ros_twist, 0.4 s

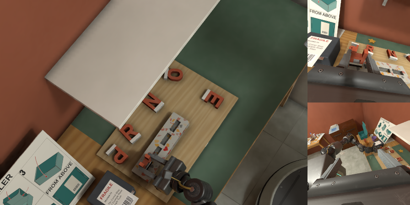R 320 8 590, 10 89 -44, 99 -14 -5, 110. L 626 382 102, 94 4 -34, 4 -100 0, 43. Base. Camera 278 656 1634, 28 -28 -92, -80 -60 -6

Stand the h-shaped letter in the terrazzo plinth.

right_twist: {linear: {x: 0.000, y: 0.000, z: 0.000}, angular: {x: 0.00, y: 0.00, z: 0.00}}
right_gripper: {position: 0.110}
left_twist: {linear: {x: 0.001, y: -0.001, z: -0.026}, angular: {x: 0.00, y: 0.00, z: 0.00}}
left_gripper: {position: 0.030}
cmd_vel: {linear: {x: 0.000, y: 0.000}, angular: {z: 0.000}}
